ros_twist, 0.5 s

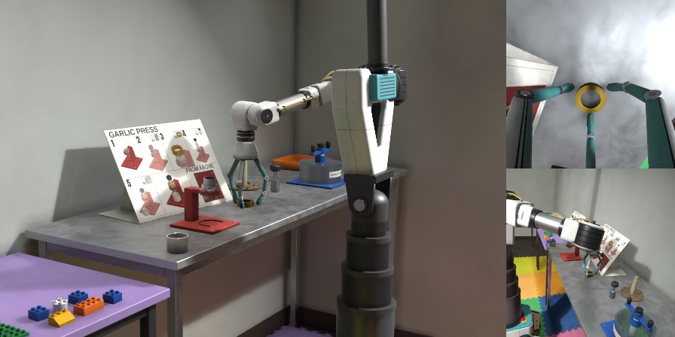R 504 -174 13, 0 0 -100, -98 22 0, 70, tips 0 -42 200, 36 21 199, -36 21 200. Base. Camera -744 1829 551, 51 -84 -18, -85 -52 1

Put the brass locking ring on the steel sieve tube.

twist: {linear: {x: 0.000, y: 0.000, z: 0.000}, angular: {x: 0.00, y: 0.00, z: 0.00}}
gripper: {position: 0.038}
thumb: {thumb_x: 0.000, thumb_y: 0.026, thumb_z: 0.000}
index: {index_x: -0.022, index_y: -0.013, index_z: -0.001}
middle: {middle_x: 0.022, middle_y: -0.014, middle_z: -0.001}
cmd_vel: {linear: {x: 0.000, y: 0.000}, angular: {z: 0.000}}
